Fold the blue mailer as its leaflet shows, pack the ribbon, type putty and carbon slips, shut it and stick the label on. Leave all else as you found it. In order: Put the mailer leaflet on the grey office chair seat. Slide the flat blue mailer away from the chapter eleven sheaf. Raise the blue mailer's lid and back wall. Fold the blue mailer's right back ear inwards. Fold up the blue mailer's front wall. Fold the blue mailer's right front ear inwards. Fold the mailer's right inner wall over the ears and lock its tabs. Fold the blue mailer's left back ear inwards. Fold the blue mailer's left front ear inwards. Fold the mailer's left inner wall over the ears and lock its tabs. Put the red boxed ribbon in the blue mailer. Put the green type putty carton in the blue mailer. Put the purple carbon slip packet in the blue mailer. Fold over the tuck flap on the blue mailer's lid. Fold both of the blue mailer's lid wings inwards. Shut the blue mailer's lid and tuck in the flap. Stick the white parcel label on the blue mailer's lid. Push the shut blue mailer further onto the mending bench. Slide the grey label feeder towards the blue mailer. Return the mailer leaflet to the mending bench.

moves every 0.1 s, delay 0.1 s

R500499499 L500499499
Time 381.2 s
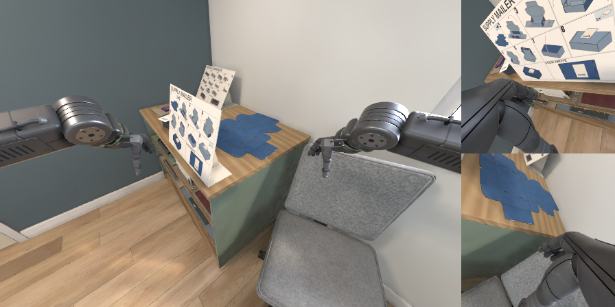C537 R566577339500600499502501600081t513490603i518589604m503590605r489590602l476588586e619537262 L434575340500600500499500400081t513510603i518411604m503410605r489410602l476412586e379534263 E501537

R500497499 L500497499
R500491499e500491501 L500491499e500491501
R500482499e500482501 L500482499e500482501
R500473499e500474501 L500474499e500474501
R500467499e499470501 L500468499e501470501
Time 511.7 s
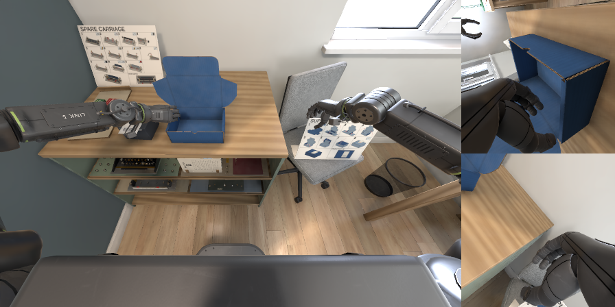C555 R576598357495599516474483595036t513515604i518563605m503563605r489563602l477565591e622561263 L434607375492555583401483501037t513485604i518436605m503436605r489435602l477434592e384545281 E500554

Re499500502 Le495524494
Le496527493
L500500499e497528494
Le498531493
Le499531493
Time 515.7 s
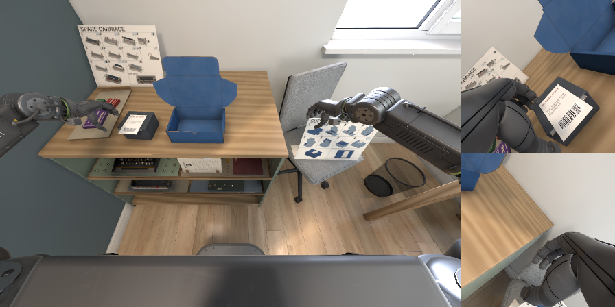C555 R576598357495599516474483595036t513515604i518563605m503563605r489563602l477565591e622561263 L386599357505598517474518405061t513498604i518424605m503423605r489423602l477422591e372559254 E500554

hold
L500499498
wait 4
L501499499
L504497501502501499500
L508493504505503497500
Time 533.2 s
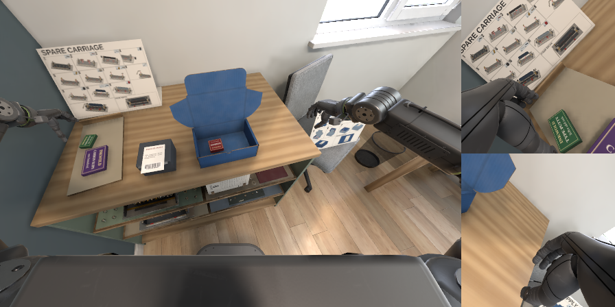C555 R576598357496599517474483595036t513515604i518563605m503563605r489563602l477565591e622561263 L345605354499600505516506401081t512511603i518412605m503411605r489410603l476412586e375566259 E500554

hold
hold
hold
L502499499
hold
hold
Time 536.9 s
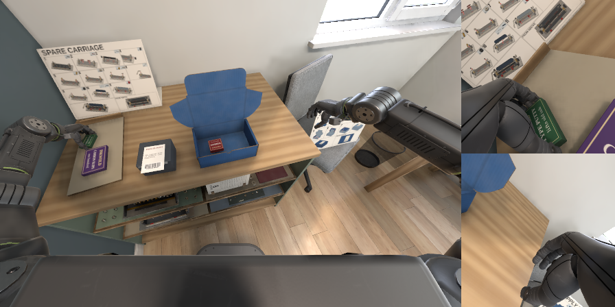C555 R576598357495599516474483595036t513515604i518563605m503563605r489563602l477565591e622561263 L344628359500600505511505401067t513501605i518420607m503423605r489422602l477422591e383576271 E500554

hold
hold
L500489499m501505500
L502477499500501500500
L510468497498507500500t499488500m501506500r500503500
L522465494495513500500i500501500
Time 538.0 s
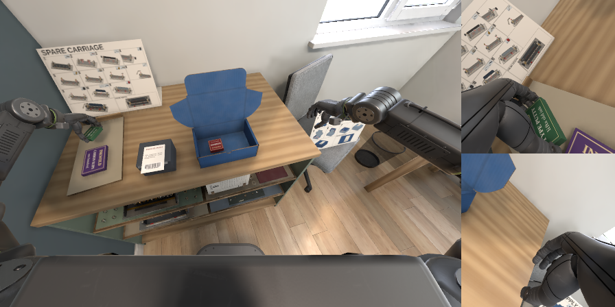C555 R576598357496599516474483595036t513515604i518563605m503563605r489563602l477565591e622561263 L366611355499600498487498401066t513500605i518420607m503422605r489422602l477422591e376569260 E500554

L570485486498512499500
L570486486499512498500
L569487487499511498500
L570488487499511498500
L570488488499511499500
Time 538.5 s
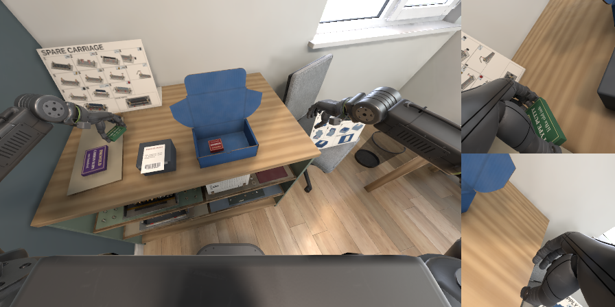C555 R576598357496599516474483595036t513515604i518563605m503563605r489563602l477565591e622561263 L396605349500600496471496405066t513500605i518420607m503422605r489422602l477422591e374567256 E500554

L570489489500512499500
L570491490500512498500
L570492490500512498500
L571493491500512499500
L571494492500513499500e517511530
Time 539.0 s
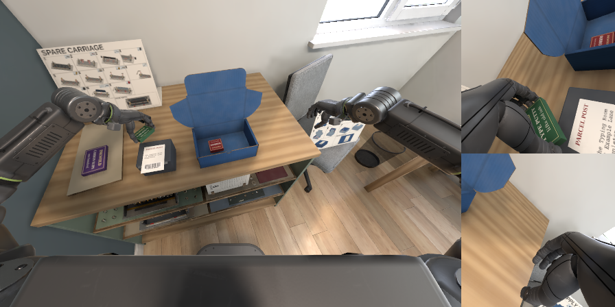C555 R576598357496599516474483595036t513515604i518563605m503563605r489563602l477565591e622561263 L426602345500600496454496411066t513500605i518420607m503422605r489422602l477422591e378573263 E500554

L571496493500513499500e517504532
L570498493500514498500e518499534
L570499494501514498500e522500536
L570501496501515498500t497489501e527503538
L570503498501516498500e531504539
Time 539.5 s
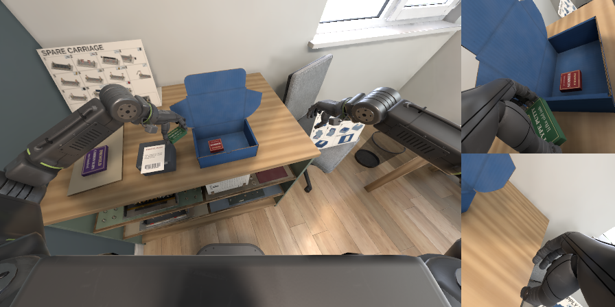C555 R576598357496599516474483595036t513515604i518563605m503563605r489563602l477565591e622561263 L456601343500600496437497422066t513500605i518420607m503422605r489422602l477422591e387574278 E500554

L569507500501517498500e535505538
L568511502502518498500e539507536
L567515505502519498500
L564520509503521498500
L558526514503522498500
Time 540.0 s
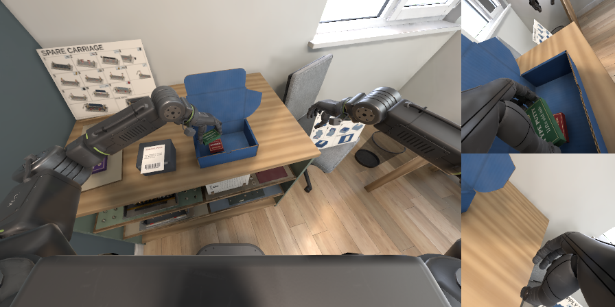C555 R576598357496599516474483595036t513515604i518563605m503563605r489563602l477565591e622561263 L486606344501600498418500443066t512500605i518420607m503422605r489422602l477422591e404577294 E500554

L551531518503523497500t499489500
L540537523503523497500e547519514
L529540525503522497500
L516537519503515498500
L506530510502508498500
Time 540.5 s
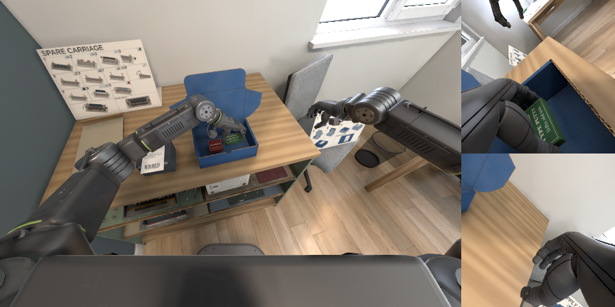C555 R576598357495599516474483595036t513515604i518563605m503563605r489563602l477565591e622561262 L503622353504600500404504472066t512500605i518420607m503422605r489422602l477422591e422584300 E500554

L500525503t500489501
L499521500
L498514499
hold
L499502499
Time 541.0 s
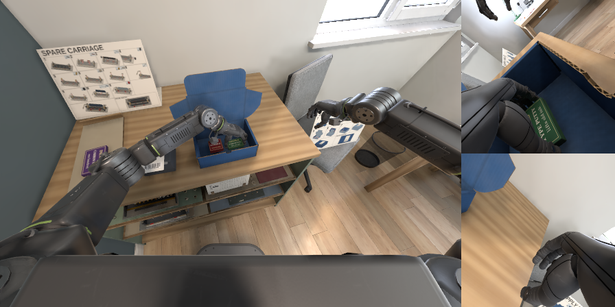C555 R576598357495599516474483595036t513515604i518563605m503563605r489563602l477565591e622561262 L503630354505600501404505474066t512500605i518420607m503422605r489422602l477422591e425588299 E500554

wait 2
Lt500495500m500503500r500502500
Lt501500500m500500501r500500501
Lt500501500i500499500m500499500r500499500l500499500
Lt500502501i500498500m500498500r500498500l500498499
Lt500502500i500497499r500498500l500497499
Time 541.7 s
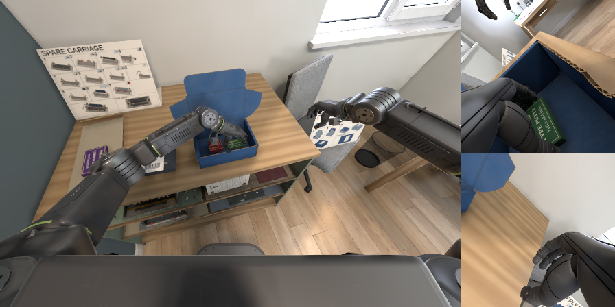C555 R576598357495599516474483595036t513515604i518563605m503563605r489563602l477565591e622561263 L503630355505600501404505474070t513501605i518418606m503420605r489420602l477422591e425588299 E500554

Lt500502500m500498500r500498500
L498489499i500501500
L498468499t500502500i500499500
L490452495501499498500t500507499i500494499m500492500r500492500l500494497
L474451487503499495500i500492498r500491500l500493496
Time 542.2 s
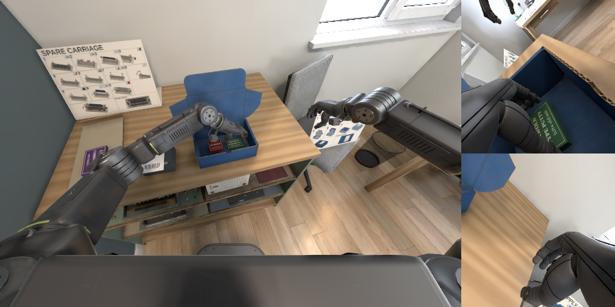C555 R576598357495599516474483595036t513515604i518563605m503563605r489563602l477565591e622561262 L503622354506600501404506474075t512505605i518418606m503416606r489416603l477418589e422585299 E500554

L459458480504498492500i500494498
L449464477504498490500i500496499
L444468477504498490500t500501500i500497499
L442472479505498490500t500501500e445491462
L440476482505497491500
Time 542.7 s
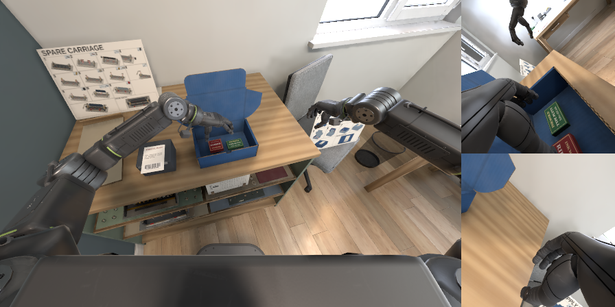C555 R576598357495599516474483595036t513515604i518563605m503563605r489563602l477565591e622561263 L483606346519598509406520472081t512510603i518412604m503411605r489410602l477415587e400582288 E500554

L438480484505497491500
L436485487504497492500
L435489489504498493500
L434494492504498494500
L434498494504497496500
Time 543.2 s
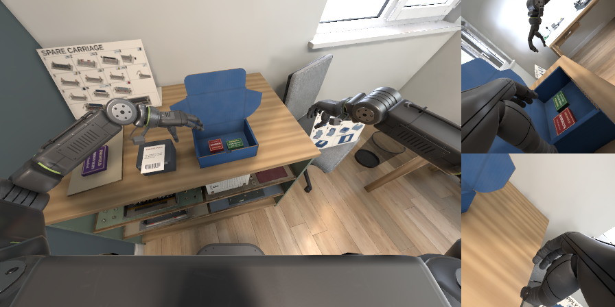C555 R576598357495599516474483595036t513515604i518563605m503563605r489563602l477565591e622561263 L456599341529594517411533470081t512511603i518411604m503411605r489410602l477415587e381576268 E500554

L434502497504497497500
L434506499504497499500
L434509500504498500500e487484475
L435511500503498502500
L435512501503497503500
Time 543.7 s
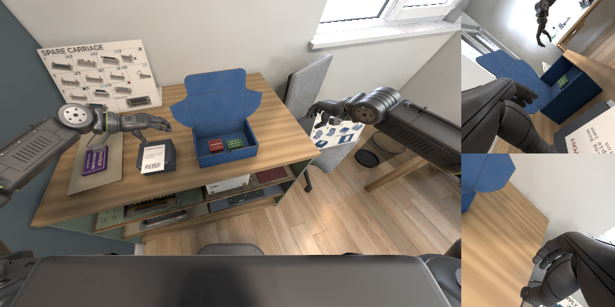C555 R576598357495599516474483595036t513515604i518563605m503563605r489563602l477565591e622561263 L428602341531592523413537469081t512511603i518411604m503411605r489410602l477415587e374570255 E500554

L436512500502497505500
L436512500502497507500
L437512498502498508500
L437510497501498510500
L437508494501498511500
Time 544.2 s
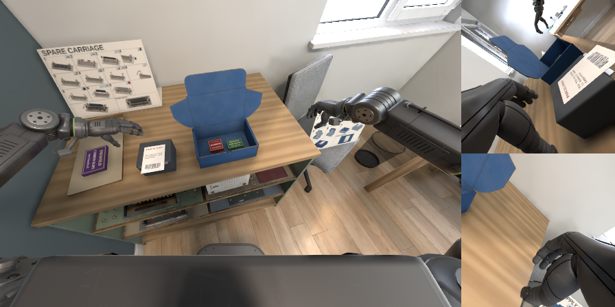C555 R576598357495599516474483595036t513515604i518563605m503563605r489563602l477565591e622561263 L400607341522594527411530467081t512511603i518411604m503411605r489410602l477415587e372567251 E500554

L437504492500497512500
L438501489500497514500
L439497486499497515500
L440493483499498516500
L451492484499498514500
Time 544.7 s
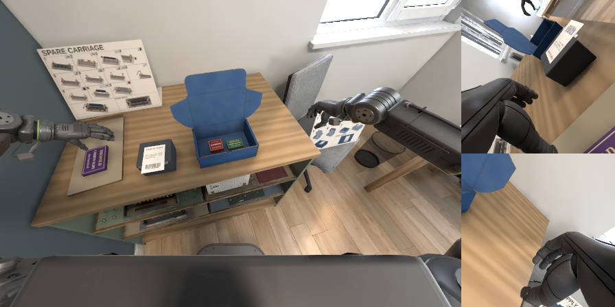C555 R576598357495599516474483595036t513515604i518563605m503563605r489563602l477565591e622561263 L373607337502596528408513464081t512511603i518411604m503411605r489410602l477415587e371562249 E500554

L470494489
hold
hold
hold
L501500499
L500502499500500501500
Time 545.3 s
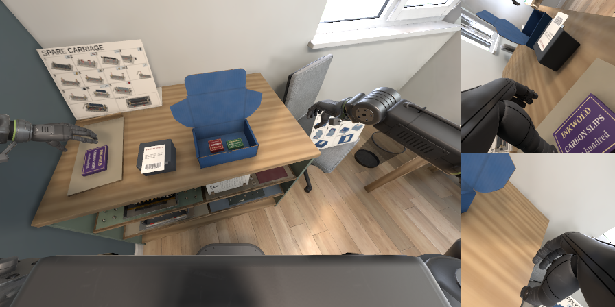C555 R576598357496599516474483595036t513515604i518563605m503563605r489563602l477565591e622561263 L365606335495596527407506462081t512511603i518411604m503411605r489410602l477415587e371560248 E500554

L497515498499500502500
L494531496499500503500e502509503
L494542496498500504500e503513506
L495544497498500505500
L498537498
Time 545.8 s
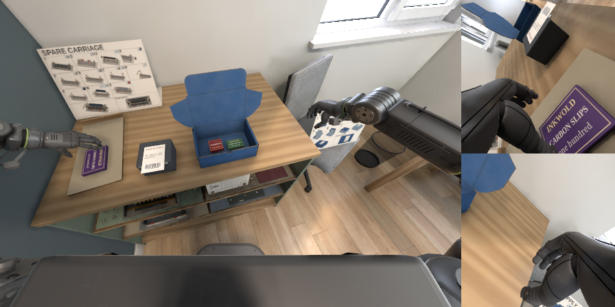C555 R576598357496599516474483595036t513515604i518563605m503563605r489563602l477565591e622561263 L363618334491596525407501463081t512511603i518411604m503411605r489410602l477415587e372564249 E500554

L500528498
L501521498
L500517499
L500511499
hold
